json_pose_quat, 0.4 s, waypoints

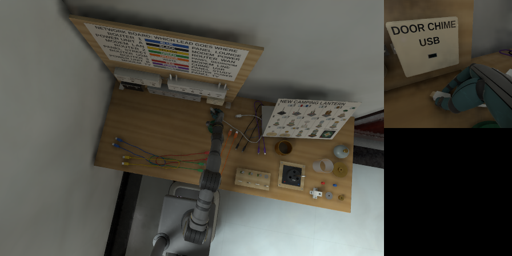R 711 -11 10, 54 55 -64, 74 -67 4, 3, tips 15 28 105, 13 51 106, 5 37 61. Base. Camera 322 74 1356, 19 2 -98, 17 -99 1
{"arm": {"position": [0.711, -0.011, 0.010], "rotation": [0.157, -0.825, -0.373, -0.395], "gripper": 0.003, "thumb": [0.015, 0.028, 0.105], "index": [0.013, 0.051, 0.106], "middle": [0.005, 0.037, 0.061]}, "base": [0.000, 0.000, 0.000]}

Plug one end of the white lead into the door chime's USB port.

{"arm": {"position": [0.663, -0.012, 0.059], "rotation": [0.169, -0.828, -0.362, -0.393], "gripper": 0.000, "thumb": [0.014, 0.039, 0.101], "index": [0.015, 0.040, 0.101], "middle": [0.005, 0.037, 0.056]}}
